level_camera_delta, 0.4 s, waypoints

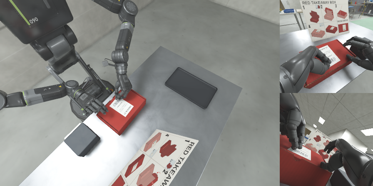R -187 643 249, 66 57 -48, 44 -82 -37, 39, tips 15 20 124, 24 74 125, 6 74 125, -10 40 66, -22 40 59. L -124 657 338, -43 82 -39, -67 0 74, 0, tips 15 -41 122, 24 -49 125, 6 -50 125, -10 -41 60, -22 -40 55. Base. Camera 747, 0 87 48, 100 0 0

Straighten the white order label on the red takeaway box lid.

R479454499500500500503t500498500i500499500m500500500r500500500l500500499 L526451527500500500541t501524501i501475500m500475501r500501505l501501504 B500500500
